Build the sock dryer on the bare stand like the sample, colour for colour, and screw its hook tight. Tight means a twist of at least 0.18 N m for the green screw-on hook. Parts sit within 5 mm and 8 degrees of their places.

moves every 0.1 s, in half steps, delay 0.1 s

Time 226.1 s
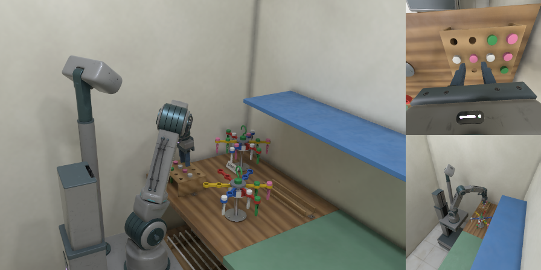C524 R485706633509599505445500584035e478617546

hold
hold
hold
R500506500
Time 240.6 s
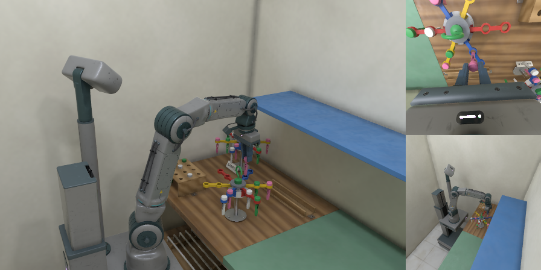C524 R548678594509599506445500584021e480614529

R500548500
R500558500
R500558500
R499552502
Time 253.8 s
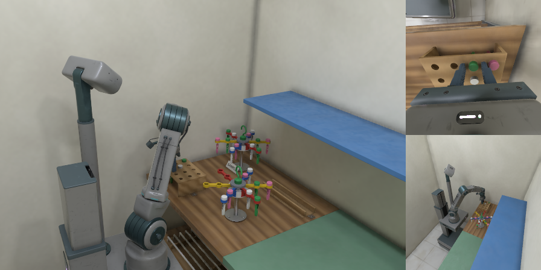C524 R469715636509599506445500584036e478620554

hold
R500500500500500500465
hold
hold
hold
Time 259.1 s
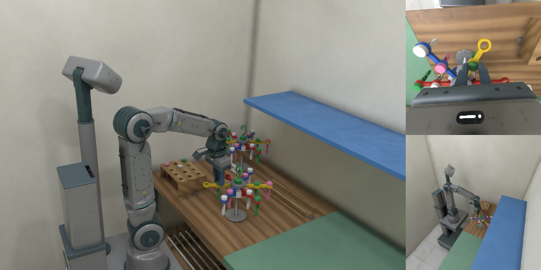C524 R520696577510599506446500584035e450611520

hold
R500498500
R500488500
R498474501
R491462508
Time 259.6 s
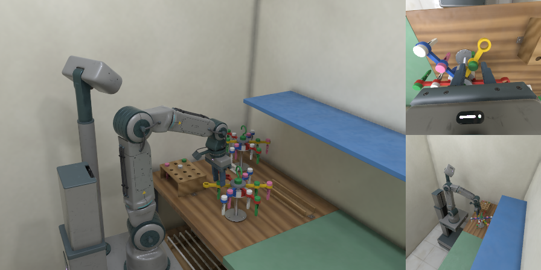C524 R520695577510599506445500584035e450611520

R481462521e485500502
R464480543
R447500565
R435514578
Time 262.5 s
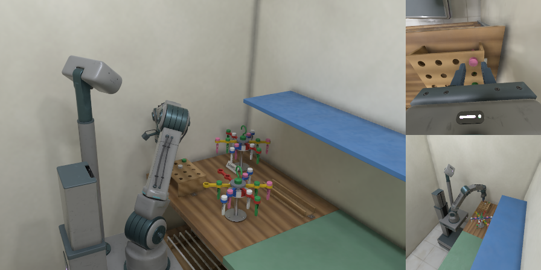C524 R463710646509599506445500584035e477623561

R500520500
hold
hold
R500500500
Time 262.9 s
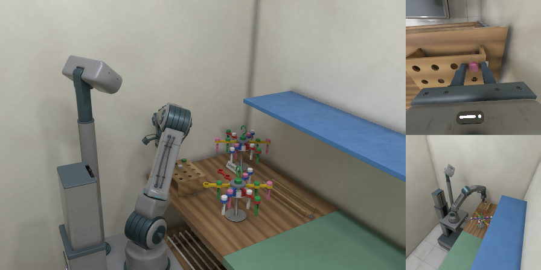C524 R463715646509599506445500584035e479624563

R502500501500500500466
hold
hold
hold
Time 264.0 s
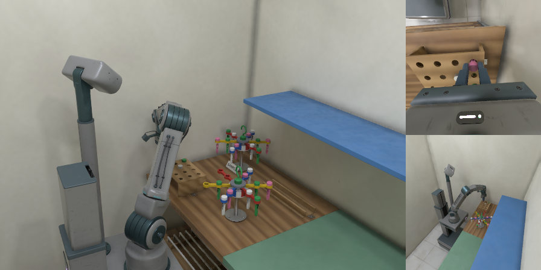C524 R463709646509599506445500584021e478623561

R504404493
R516420476
R528440454
R544460430
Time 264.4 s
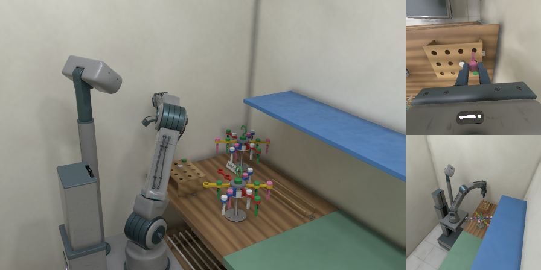C524 R464691644509599506445500584021e475620555

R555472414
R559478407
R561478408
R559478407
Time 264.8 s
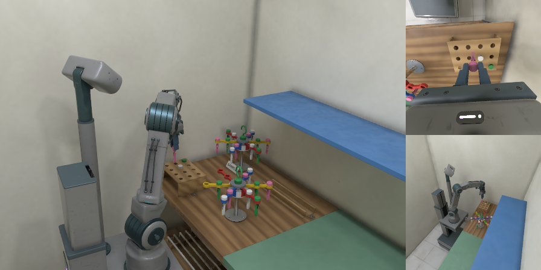C524 R475684628508599506445499584021e467613537

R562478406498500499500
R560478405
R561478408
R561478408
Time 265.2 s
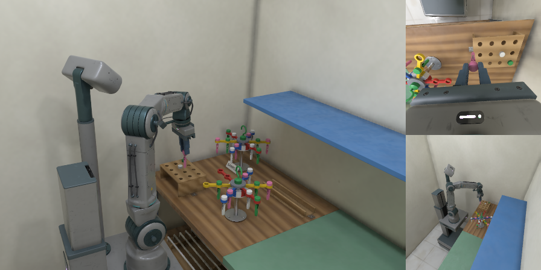C524 R487680609508599506445499584021e452611523

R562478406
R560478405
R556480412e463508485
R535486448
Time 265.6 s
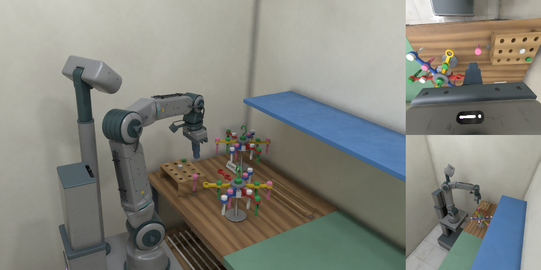C524 R499675590508599506445499584000e441612516

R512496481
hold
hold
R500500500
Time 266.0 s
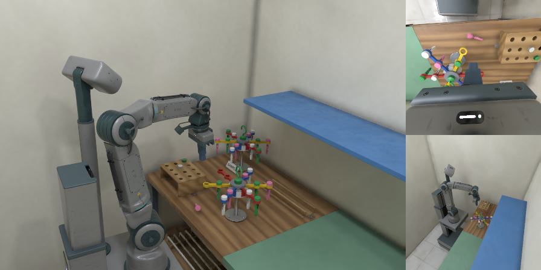C524 R503674584508599506445499584000e438613515

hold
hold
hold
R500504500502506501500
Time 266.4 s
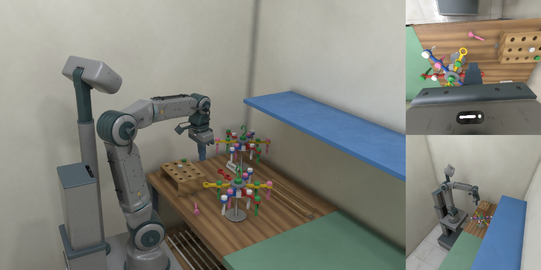C524 R503674583508599506445500584000e438613515

R499510502501514502500
R496522505501530502500
R496532507503544505500
R495542509503558505500
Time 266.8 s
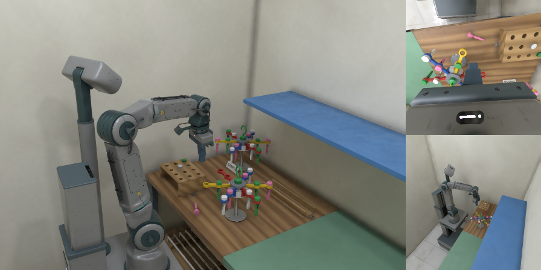C524 R503676584508600506454498589000e439613516

R495548511505564506538
R494550513503568505500
R493550510502568507500
R493550510502568507500
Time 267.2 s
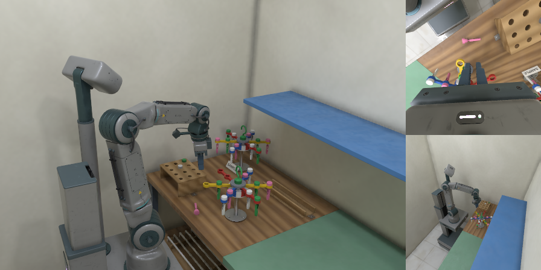C524 R502685586507600505496496600027e440612519

R493550510505568506500
R493550510503568505500
R495550511503570505500
R494550513501570504500
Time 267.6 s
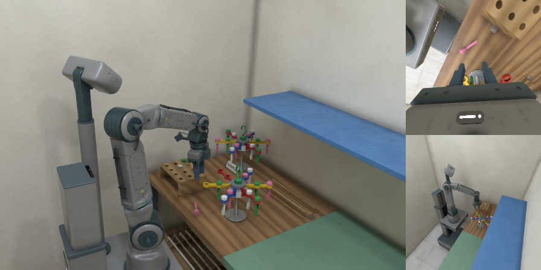C524 R500696588505600503543495590038e443612522

R493550510501568504500
R493550510501568504500
R495550511501568504500
R495548511501568504500
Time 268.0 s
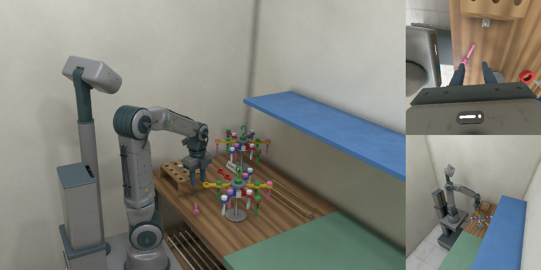C524 R499706590503600501580497560038e450611524

R495548511499564502500
R493552508499554502500
R496554507499540502500
R499546504501524502500
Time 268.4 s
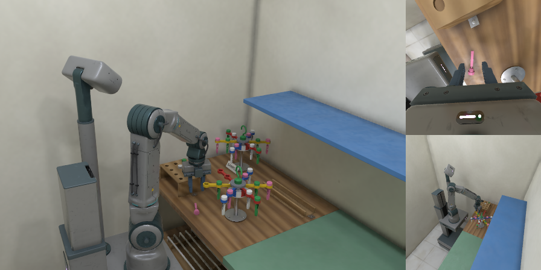C524 R498716592501600500598499520038e460611527

R499534502
R498518501
R500506500501500498500
hold
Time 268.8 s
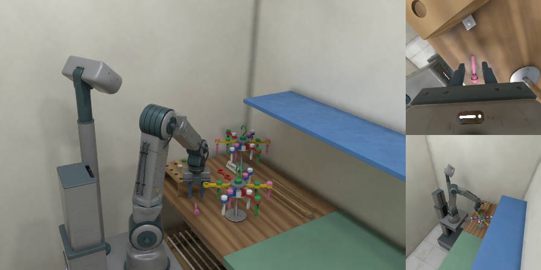C524 R497723593500600500600500509038e468612529

hold
R498510499499500502500
R498522499499502504500
R500538500
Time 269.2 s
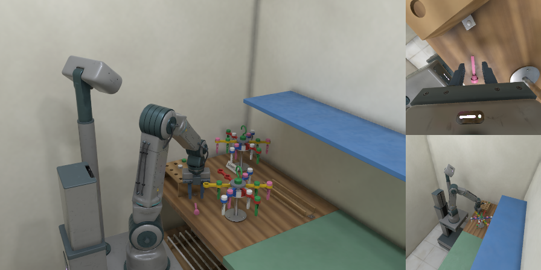C524 R497724593501600500600499509038e468612529

R500544500
R500538500
R500526500
hold
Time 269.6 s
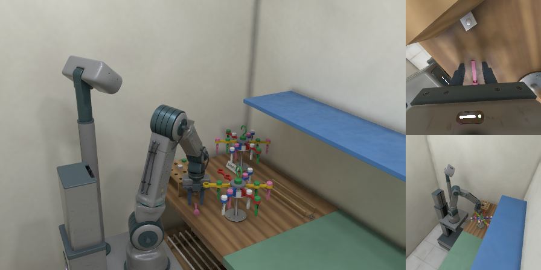C524 R497731593499600500600501508038e476614531

R500504500
hold
R500500500500500500462
hold
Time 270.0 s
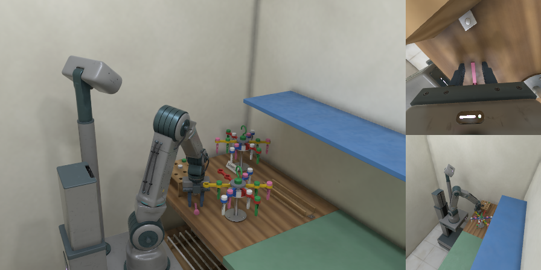C524 R497734593499600500600501508038e478614532

hold
hold
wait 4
R500488500500498500500
R502476501500496500500
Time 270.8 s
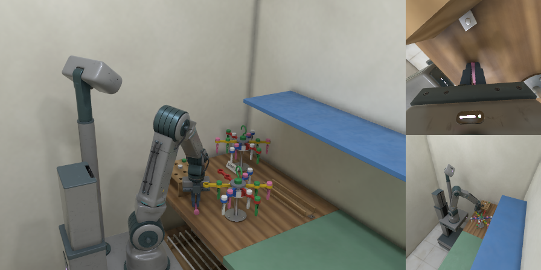C524 R497733593499600500600501509007e478614532

R505474506500484500500e493498489
R507482512500468500500e510502495
R509488519500452500500
R508490521500438500500
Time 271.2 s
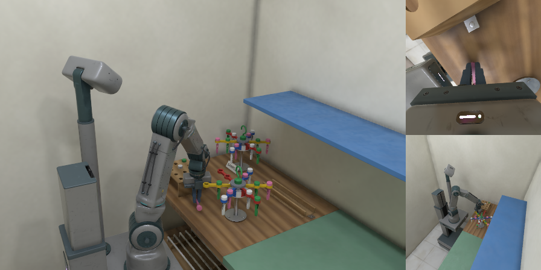C524 R498729594499600500597501524007e476614530

R509494519500432500500
R509496517500430500500
R508498515500428500500e534510498
R506498514501428498500e537510496
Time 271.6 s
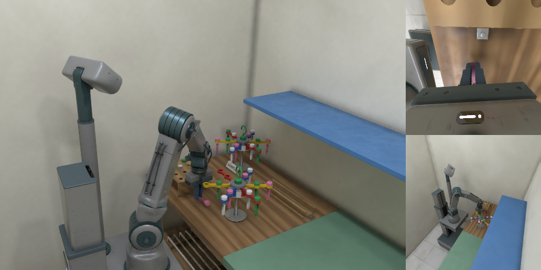C524 R500728598499600500575501566007e482615531

R505500512502430499500
R505502512502430501500
R505502510500428500500
R506504508500428500500e541516496
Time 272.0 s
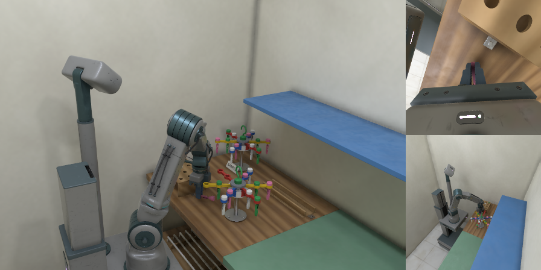C524 R501728601499600501534500594007e489617530

R502504507501428498500e542518494
R502504507501428498500
R503504505501430498500
R503506505498432499500
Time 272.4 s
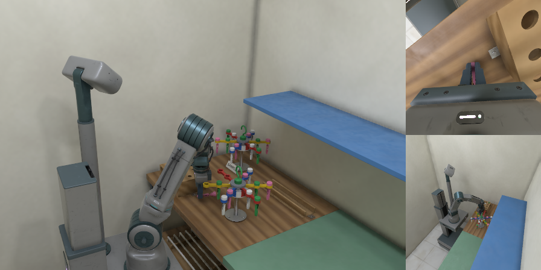C524 R502728603500600501483499599007e497620529

R503506505500440500500e543522496
R503506505500450500500
R502510501500468500500
R499514502500482500500
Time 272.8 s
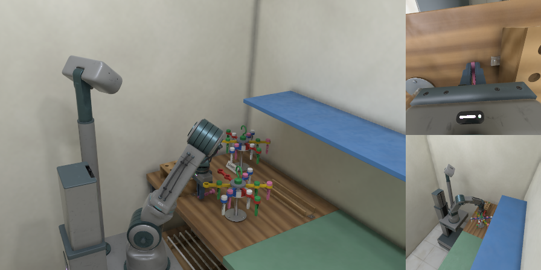C524 R502730603499600501446499584007e504624528

R499512502
hold
hold
hold
R501502498
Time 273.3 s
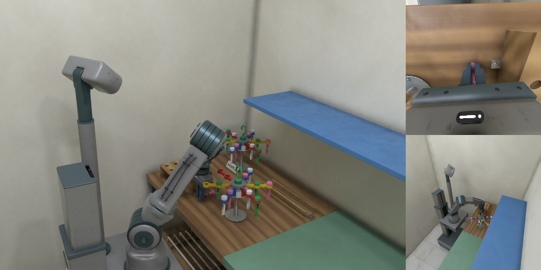C524 R502732604499600501442499582007e507626529

R501506498
R500510500
R500510500
R500510500
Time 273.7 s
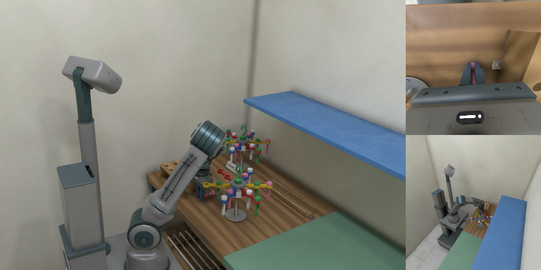C524 R502733603499600501443499582007e507626529

R500510500
R500500500
hold
hold
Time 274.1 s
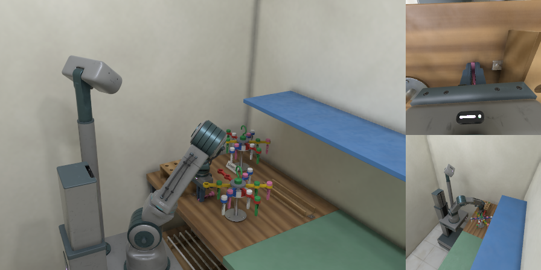C524 R502733603499600501443499582007e507626530

hold
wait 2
R498500499500500500531
hold
hold
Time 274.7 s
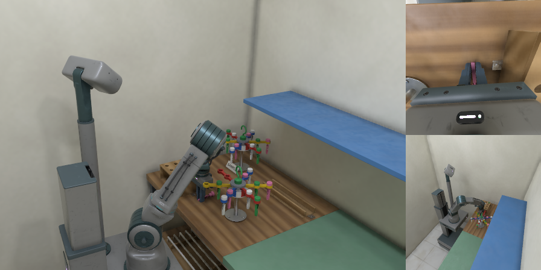C524 R502733603499600501443499582027e507626530

hold
R502498501
R502490501
R500476500
R498456499
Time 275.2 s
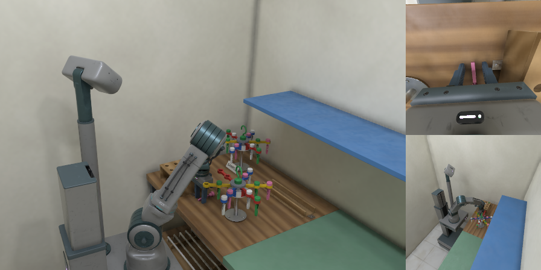C524 R502733603499600501443499582038e507626530

R499438502
R497424516e481488486
R497420530497500503500
R513426546493500510500
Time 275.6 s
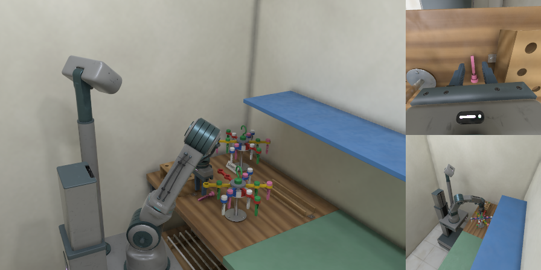C524 R502721605500600501443499582038e502623526

R533438556487500517500
R556464557482500526500
R570492551475500534500e595588581
R572524530468500543500e599612586
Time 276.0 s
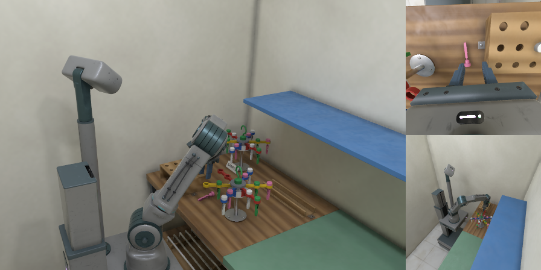C524 R508708615489599493443499582038e510629534

R565548511465500548500e590620584
R542562494468500543500e569606563
R522564484476500532500e549582540
R503550482486498519500
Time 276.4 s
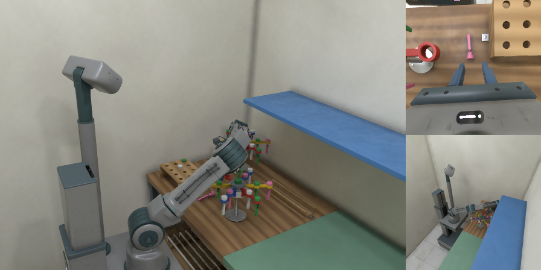C524 R520715618459587472443499582038e528651549

R493532488
R493516494
R497506497
hold
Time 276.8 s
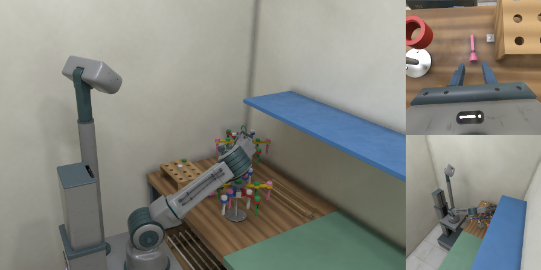C524 R520723616453581467442500581038e532657551

hold
R495506496498500501500
R490516493
R481530488498500501500
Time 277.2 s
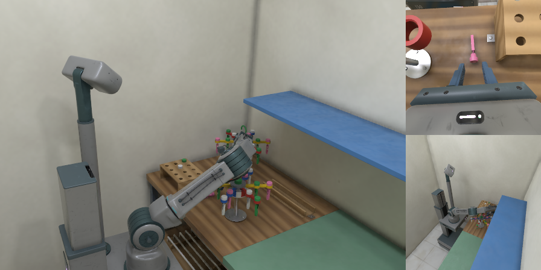C524 R519724615452581466442500582038e532657551

R477536485
R481532486
R488520492
R495510496
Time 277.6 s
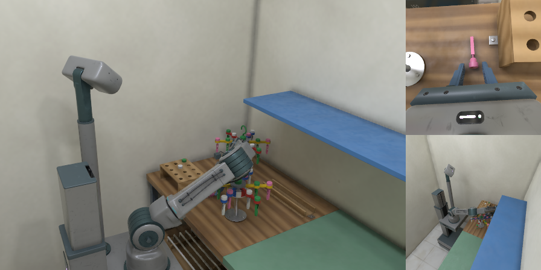C524 R515730613452581465442501581038e532657550

hold
hold
R500500500500500500462
hold
